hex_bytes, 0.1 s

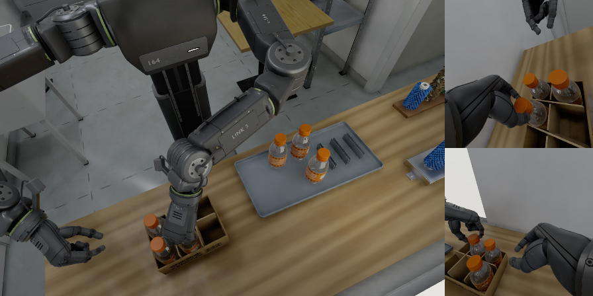R -311 532 131, 59 77 25, 40 0 -92, 6, tips 13 26 104, 13 52 105, 5 37 62, -8 34 56, -18 33 50. L -145 578 161, -1 100 1, 36 -1 93, 16, tips 12 -19 105, 12 -58 105, 5 -38 55, -9 -35 49, -18 -34 44. Base. Camera 1610, -7 83 55, 100 9 0

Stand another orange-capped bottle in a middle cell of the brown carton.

800800800800800800EC68008008008008008008008008008008008008008008008027FF812800800800FD6800800800800800800800800800800800800800800800800800800
